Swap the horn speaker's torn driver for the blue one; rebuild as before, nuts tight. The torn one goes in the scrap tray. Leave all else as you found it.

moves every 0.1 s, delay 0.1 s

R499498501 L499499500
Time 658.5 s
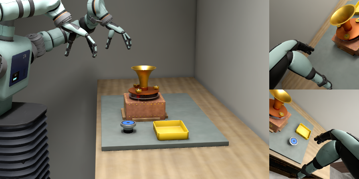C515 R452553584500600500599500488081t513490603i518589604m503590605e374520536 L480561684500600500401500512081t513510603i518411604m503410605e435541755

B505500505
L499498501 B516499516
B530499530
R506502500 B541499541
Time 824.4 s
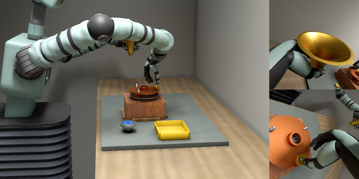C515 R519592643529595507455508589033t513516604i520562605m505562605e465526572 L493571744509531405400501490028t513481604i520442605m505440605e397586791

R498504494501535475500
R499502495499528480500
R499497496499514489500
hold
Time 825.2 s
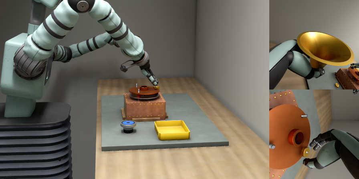C515 R520592640557581488503512599033t513516604i520562605m505562605e453506584 L493571743509531405400500490028t513481604i520442605m505440605e397586791

hold
R498498500
hold
hold
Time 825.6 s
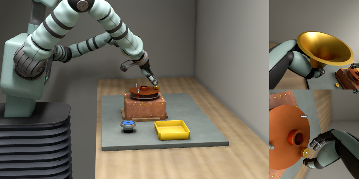C515 R519592640557581488503512599033t513516604i520562605m505562605e453506585 L493572744509531405400500490028t513481604i520442605m505440605e397586791

hold
hold
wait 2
Re503505494
hold
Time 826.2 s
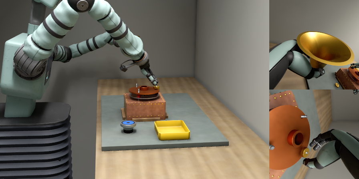C515 R519592640557581488503512599033t513516604i520562605m505562605e454506584 L493571744509531405400500490028t513481604i520442605m505440605e397586791

Re505509488
R498499499e507514481
R498499499500500500500e508520476
Re510527472 Lt502487497i500507499m500506498
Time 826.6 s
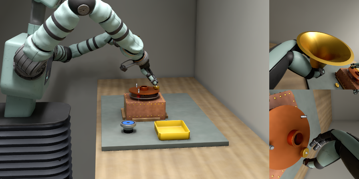C515 R519592640557581488503512599033t513516604i520562605m505562605e456511576 L493571744509531405400501490028t513481604i520442605m505440605e397586791

R499499499e511532471
Re510534472
Re510535477
Re509536480
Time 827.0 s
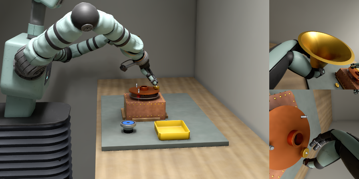C515 R519592640557581488503513599033t513516604i520562605m505562605e460525564 L493571744509531405400500490028t513481604i520442606m506440605e397585791

Re509537484
Re508537486
Re508536489
Re507538493
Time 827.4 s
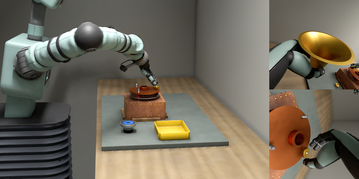C515 R519592640557581488503513599033t513516604i520562605m505562605e463541558 L493571744509531405400500490028t513481604i520442606m506440605e397586791

Re507540494
Re506538497
R500499499500502498500
R502499499500505497500e503510502
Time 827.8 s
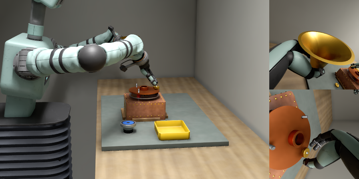C515 R519592640557581488504513599033t513516604i520562605m505562605e465555556 L493572744509531405400500490028t513481604i520442606m506440605e397586791

R501499500500504497500
hold
hold
hold
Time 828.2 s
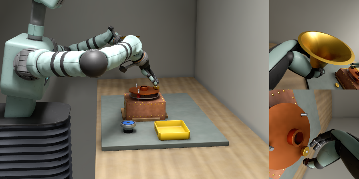C515 R520592640559579485508513599033t513516604i520562605m505562605e466556556 L493571744509531405400500490028t513481604i520442606m506440605e397586791

hold
hold
R500499499
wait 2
R499503498
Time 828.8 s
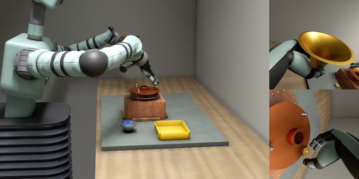C515 R520593640559579485508513599033t513516604i520562605m505562605e466556557 L493571744509531405400500490028t513481604i520442606m506440605e397586791

R499507498
R499507499
R499506499t500503500i500497500m500497500
R499504499500499500500t500505500i500495500m500495500
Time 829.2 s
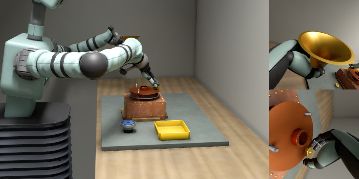C515 R520595640559579485508512599033t513516604i520562605m505562605e466558556 L493571744509531405400500490028t513481604i520442606m506440605e397586791

Ri500495500m500495500 Lt503487497i499507498
R499502498500499501500t500504500i500495500m500495500
Rt500504500i501495500m500495500
R500502497500499500500t500499500i501495500m500495500
